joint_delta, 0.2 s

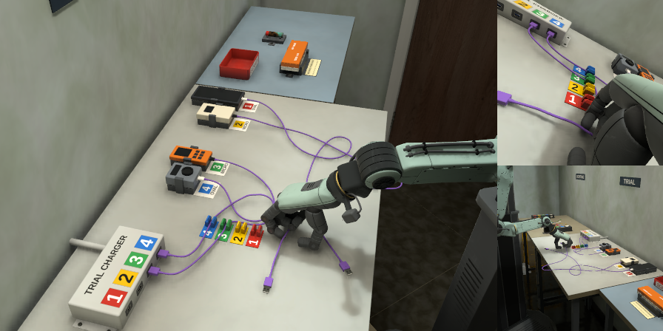R joints -85 -25 117 -19 -55 41, 141 343 854, -6 13 -99, 61 79 6, 16, tips 22 32 129, 23 81 130, 8 53 89, -13 49 80. Torso joints 766. Base. Camera -536 576 1620, 77 -16 -62, -20 -98 1

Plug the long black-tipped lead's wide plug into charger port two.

R479514503489477517501t500500500m500501500r500500500 B500500500
